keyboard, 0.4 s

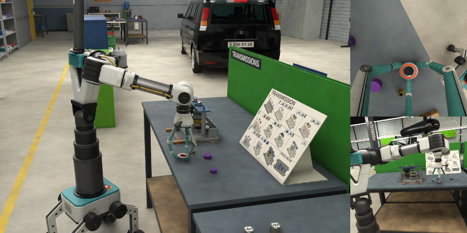R 34 648 1391, 0 100 0, -67 0 74, 40, tips 0 -26 199, 23 14 199, -23 13 199. Base. Camera 665, 0 32 95, 100 0 0

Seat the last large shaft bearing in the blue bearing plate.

> d15 r61 w51 x15
